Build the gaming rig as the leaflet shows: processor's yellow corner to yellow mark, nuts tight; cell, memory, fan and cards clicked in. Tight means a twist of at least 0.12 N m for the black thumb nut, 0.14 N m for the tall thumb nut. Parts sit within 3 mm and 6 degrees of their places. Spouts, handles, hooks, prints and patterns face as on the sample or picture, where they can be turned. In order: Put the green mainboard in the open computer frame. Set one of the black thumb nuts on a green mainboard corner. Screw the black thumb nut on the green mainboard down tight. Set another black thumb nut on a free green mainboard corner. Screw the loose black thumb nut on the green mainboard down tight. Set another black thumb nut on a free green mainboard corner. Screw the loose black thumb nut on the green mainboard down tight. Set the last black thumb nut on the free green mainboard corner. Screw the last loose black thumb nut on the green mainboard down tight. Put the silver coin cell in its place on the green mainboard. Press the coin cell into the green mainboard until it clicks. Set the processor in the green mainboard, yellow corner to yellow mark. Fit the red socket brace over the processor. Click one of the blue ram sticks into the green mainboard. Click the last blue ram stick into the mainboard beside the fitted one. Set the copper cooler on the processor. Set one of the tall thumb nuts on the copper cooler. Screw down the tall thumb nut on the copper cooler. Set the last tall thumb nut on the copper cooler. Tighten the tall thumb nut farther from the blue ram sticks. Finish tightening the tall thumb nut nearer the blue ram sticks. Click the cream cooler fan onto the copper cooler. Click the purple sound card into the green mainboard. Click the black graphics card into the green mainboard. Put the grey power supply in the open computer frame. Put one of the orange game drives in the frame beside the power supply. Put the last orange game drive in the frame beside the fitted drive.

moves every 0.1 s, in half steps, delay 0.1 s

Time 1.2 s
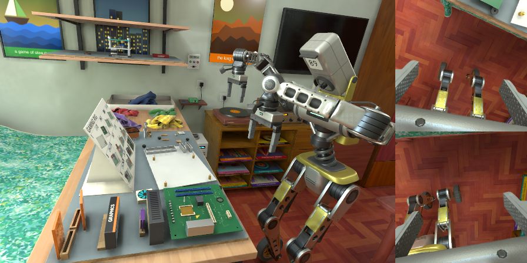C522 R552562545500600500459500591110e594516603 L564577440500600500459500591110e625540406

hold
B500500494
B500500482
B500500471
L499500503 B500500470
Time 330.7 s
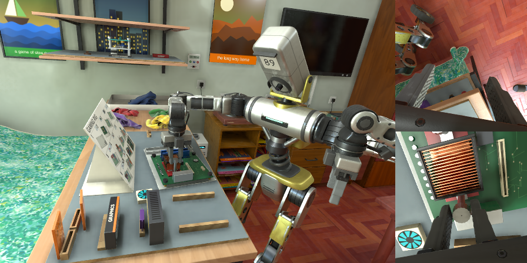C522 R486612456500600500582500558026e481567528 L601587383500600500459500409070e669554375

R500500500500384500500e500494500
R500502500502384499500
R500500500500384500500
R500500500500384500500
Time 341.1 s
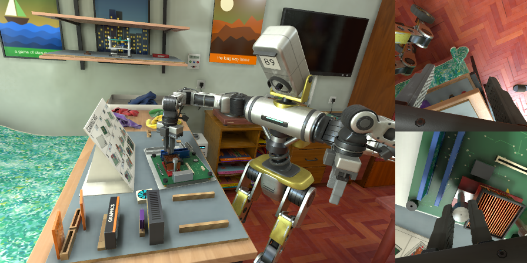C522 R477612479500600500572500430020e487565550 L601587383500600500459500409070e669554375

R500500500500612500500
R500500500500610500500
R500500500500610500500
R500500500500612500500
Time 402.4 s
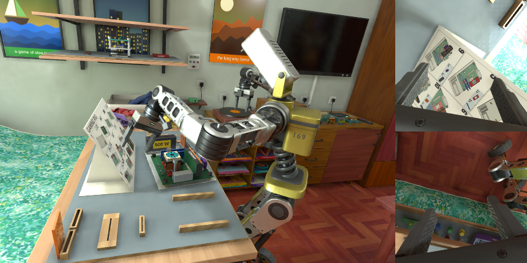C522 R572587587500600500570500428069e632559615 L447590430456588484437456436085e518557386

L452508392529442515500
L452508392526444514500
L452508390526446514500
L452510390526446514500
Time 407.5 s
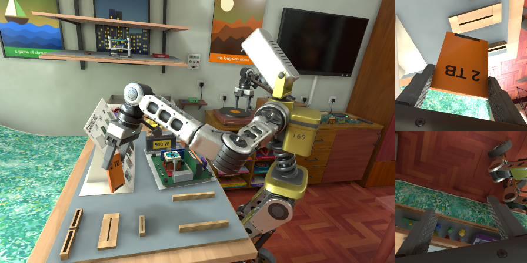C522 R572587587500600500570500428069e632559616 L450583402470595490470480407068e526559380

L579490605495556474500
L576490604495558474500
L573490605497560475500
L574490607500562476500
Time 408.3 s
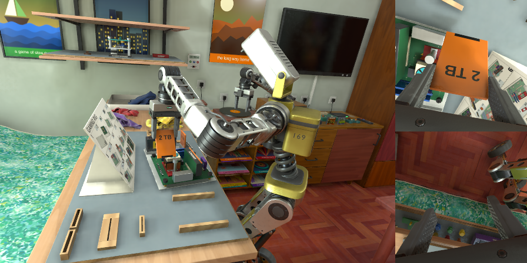C522 R572587587500600500570500428069e632559616 L480577447499600501406499466068e515551390

L557484615512562479500
L554484616513562481500e454466563
L548482619516562482500e454466572
L540482620518560483500e454472581
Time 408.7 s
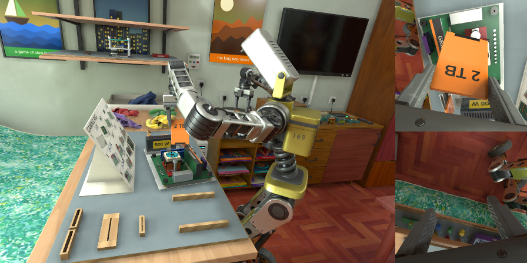C522 R572586587500600500570500428069e632559616 L491573471514599507402513511068e506544403

L530482623521556484500e457476588
L522482624522554485500
L515488628523554487500
L510498627524552489500
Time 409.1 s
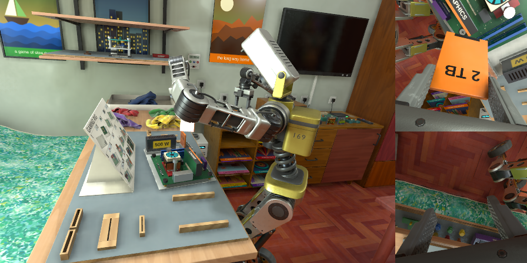C522 R572587587500600500570500428069e632559616 L496570497529595512417519552068e497540424

L508520622524548491500
L508544613526546490500
L506576594525542493500
L505598573523538494500
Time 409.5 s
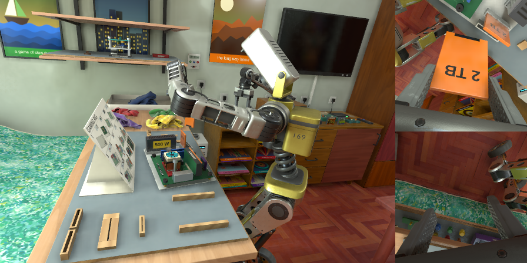C522 R572587587500600500570500428069e632559616 L498579521541590517441512580068e492547444

L504608547522532494500e492562526
L501604526520526495500e494556511
L501584511514518498500
L502562504508512498500
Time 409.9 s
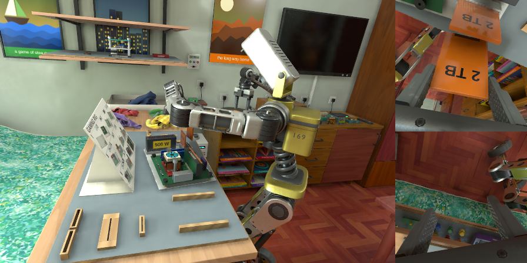C522 R572586587500600500570500428069e632559616 L499600528548586520459502591068e491559448

L500534500504506500500
hold
hold
hold
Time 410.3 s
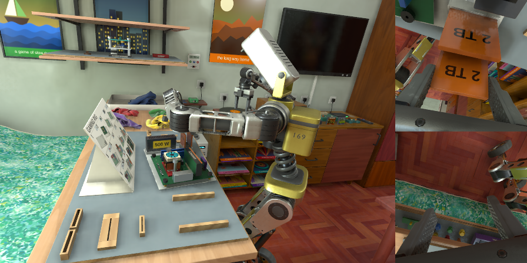C522 R572587587500600500570500428069e632559616 L499604528548585520462500592068e491562447

hold
hold
L500498500
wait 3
L500502500
L500504500
L500508500
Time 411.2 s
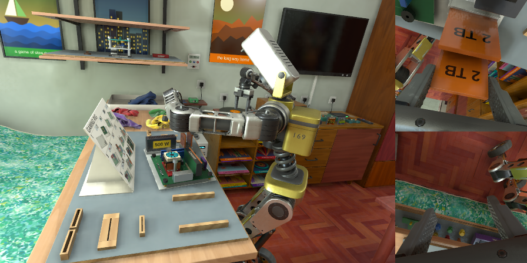C522 R572587587500600500570500428069e632559616 L499604528548585520461500592068e491562447

L498510501
L500510500
L500510500
L500510500
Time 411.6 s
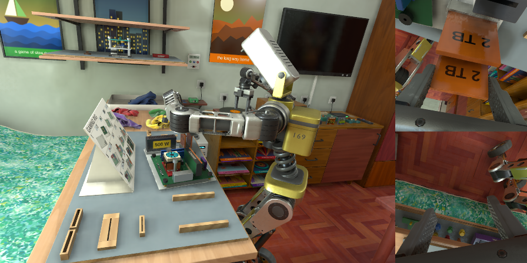C522 R572587587500600500570500428069e632559616 L498606528548585520462500592068e491563447

L500510500
L500510500
L500510500
L500510500
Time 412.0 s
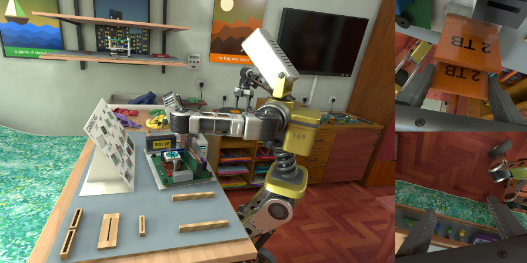C522 R572587587500600500570500428069e632559616 L498608528548585520462500592068e491564447

L500510500
L500510500
L500512500
L500512500
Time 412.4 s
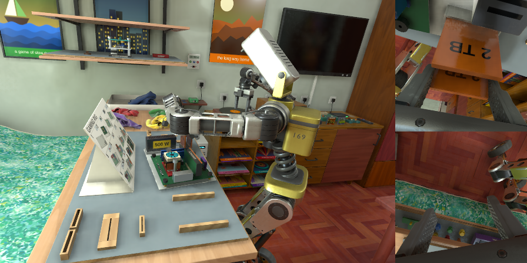C522 R572587587500600500570500428069e632559616 L498611528548585520462500592068e491565447

L500510500
L500506500
hold
hold
L500502500500500500512
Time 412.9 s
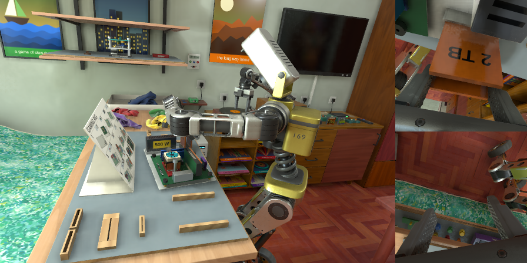C522 R572587587500600500570500428069e632559616 L498612528548585520461500592068e491566448

hold
hold
hold
L500486500
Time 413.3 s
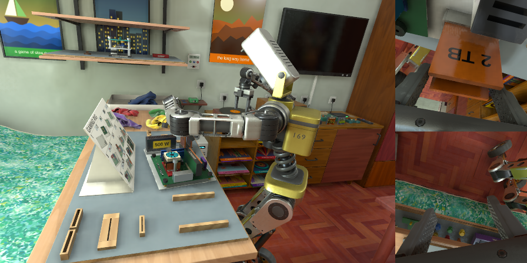C522 R572587587500600500570500428069e632559616 L498612528548585520461500592080e491566448

L500460500
L491438486
L477430464
L463436438500500500479
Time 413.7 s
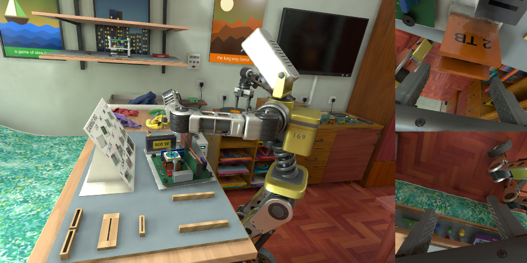C522 R572587587500600500570500428069e632559616 L496601525548585520461500592080e491561445

L453452418
L468460407
L501462402e513482415
L531464411
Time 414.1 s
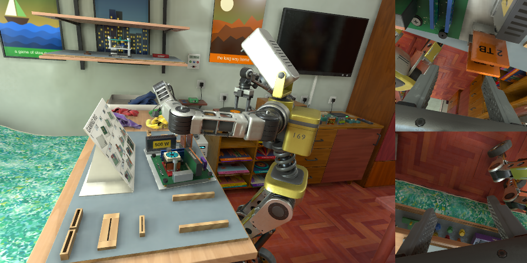C522 R572587587500600500570500428069e632559616 L491592506548585520461500592059e492557429

L550468426
L553476447
L545482464
L532488479
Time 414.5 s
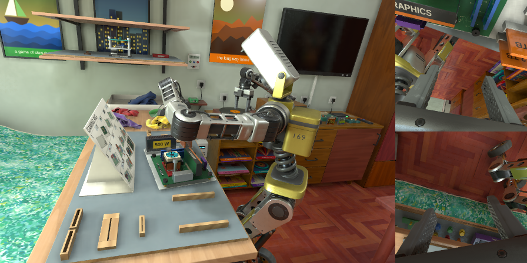C522 R572587587500600500570500428069e632559616 L501586493548586520461499592059e497556416

L516494491
hold
hold
hold
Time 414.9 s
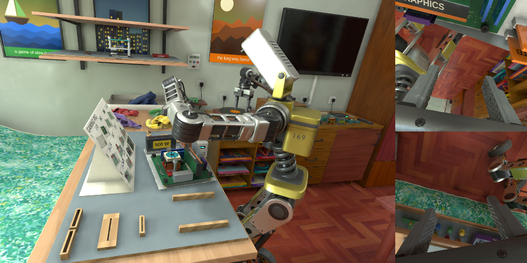C522 R572587587500600500570500428069e632559616 L503585492548585520461500592059e497556414

hold
hold
hold
hold
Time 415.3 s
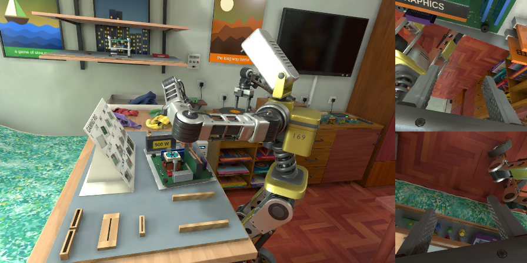C522 R572587587500600500570500428069e632559616 L503585492548585520461500592059e497556414

hold
hold
hold
hold
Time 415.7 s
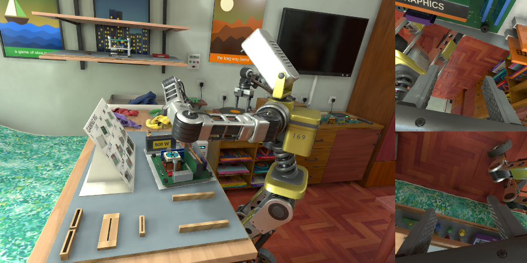C522 R572587587500600500570500428069e632559616 L503585492548585520461500592059e497556414

hold
hold
hold
hold
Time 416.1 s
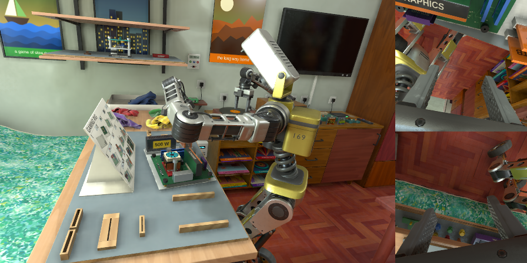C522 R572587587500600500570500428069e632559616 L503585492548585520461500592059e497556414

hold
hold
hold
hold
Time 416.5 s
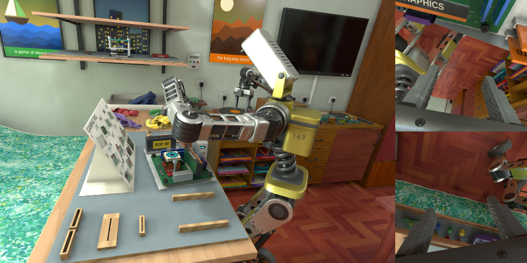C522 R572587587500600500570500428069e632559616 L503585492548585520461500592059e497556414

done
